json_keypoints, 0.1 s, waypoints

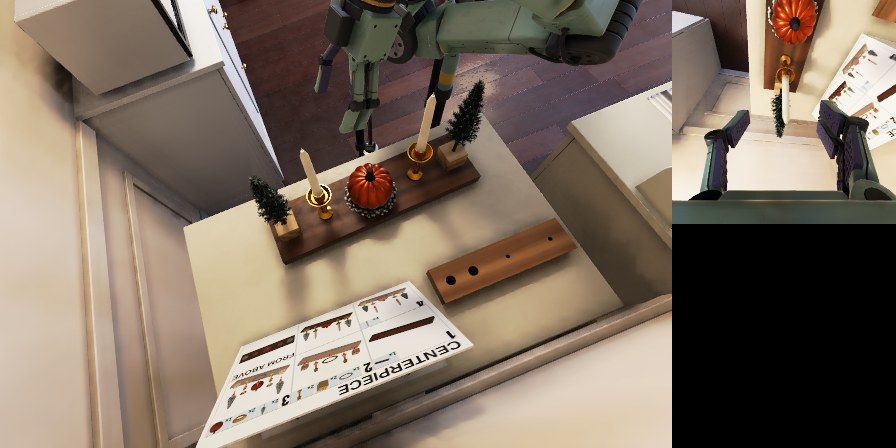R 556 -91 360, 28 -33 -90, 76 65 0, 85. Base. Camera 906 7 754, -34 -16 -93, -15 98 -12
{"arm": {"points": [522.4, -52.4, 468.4, 516.3, -125.8, 360.0, 596.3, -57.2, 360.3]}, "base": [0.0, 0.0, 0.000]}

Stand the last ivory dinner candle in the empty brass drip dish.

{"arm": {"points": [516.6, -46.1, 458.6, 509.8, -119.8, 350.4, 590.1, -51.6, 350.2]}, "base": [0.1, 0.3, -0.001]}
